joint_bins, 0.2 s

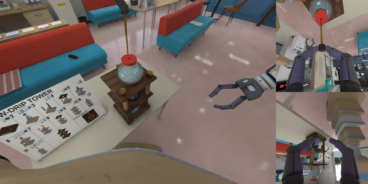R joints 119 69 -125 100 -61 38 -55, 354 -344 240, -2 57 -82, -100 -2 0, 40, tips 0 -29 146, 0 28 147. L joints 144 22 -97 82 -66 49 12, 397 61 567, 17 -54 -82, 95 30 0, 13, tips 0 15 145, 0 -14 146. Torso joints 494. Base. Head 4 54. Camera 94 3 633, 58 4 -81, 7 -100 0

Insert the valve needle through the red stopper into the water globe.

128 128 128 128 128 128 128 81 128 128 128 128 128 128 121 136 135 142 132 116 135 1 128 128 128 128 128 128 128 128 128 128 128 128
